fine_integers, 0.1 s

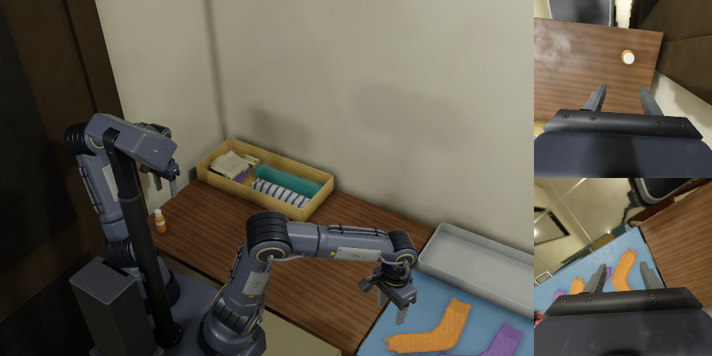R 265 -534 222, 0 0 -100, 42 91 0, 60. L 370 353 156, -6 0 -100, 0 100 0, 60. Base. Camera -607 -828 1376, 62 47 -63, 57 -82 -5
26470,-53443,22166,6809,30618,-18,6028,36999,35293,15615,30,-30821,47,5957,0,0,0

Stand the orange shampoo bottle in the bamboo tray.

26453,-53437,22173,6808,30614,-6,6029,34710,35635,14679,19,-30741,40,5957,-3,2,1
